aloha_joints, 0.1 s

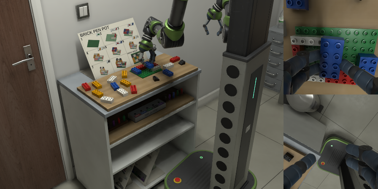R joints 56 -17 131 42 -106 109, 287 -396 204, 0 0 -100, -87 -50 0, 46, tips 0 -32 145, 12 31 147, -12 31 147. L joints -35 20 69 -33 -102 -71, 502 -17 78, -3 -8 -100, 22 97 -8, 25, tips 0 21 144, 12 -21 147, -12 -21 147. Torso joints 772. Base. Camera -683 1331 930, 58 -63 -51, -75 -66 -3
[-0.611, 0.341, 1.207, -0.571, -1.779, -1.238, 0.20, 0.000, 0.021, 0.144, 0.012, -0.021, 0.147, -0.012, -0.021, 0.147, 0.970, -0.296, 2.286, 0.727, -1.842, 1.904, 0.36, 0.000, -0.032, 0.145, 0.012, 0.031, 0.147, -0.012, 0.031, 0.147, 0.772, 0.000, 0.000, 0.000]

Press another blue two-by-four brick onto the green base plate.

[-0.599, 0.357, 1.180, -0.567, -1.799, -1.199, 0.08, 0.000, -0.009, 0.129, 0.012, 0.004, 0.136, -0.012, 0.007, 0.135, 0.972, -0.297, 2.287, 0.727, -1.844, 1.903, 0.37, 0.000, -0.032, 0.145, 0.012, 0.032, 0.146, -0.012, 0.032, 0.146, 0.772, 0.000, 0.000, 0.000]
